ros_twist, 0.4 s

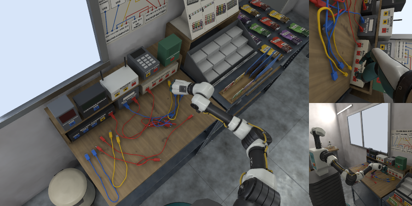R 527 -591 919, 43 -55 -71, 79 61 0, 16, tips 15 25 124, 15 69 126, 7 43 74, -10 40 66, -21 39 60. Base. Camera 257 96 1967, 26 -44 -86, -82 -57 5

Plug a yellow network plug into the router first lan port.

twist: {linear: {x: 0.002, y: 0.010, z: 0.006}, angular: {x: -0.01, y: 0.00, z: 0.00}}
gripper: {position: 0.016}
thumb: {thumb_x: 0.000, thumb_y: 0.000, thumb_z: 0.000}
index: {index_x: 0.000, index_y: 0.000, index_z: 0.000}
middle: {middle_x: 0.000, middle_y: 0.000, middle_z: 0.000}
ring: {ring_x: 0.000, ring_y: 0.000, ring_z: 0.000}
little: {little_x: 0.000, little_y: 0.000, little_z: 0.000}
cmd_vel: {linear: {x: 0.048, y: 0.202}, angular: {z: 0.006}}
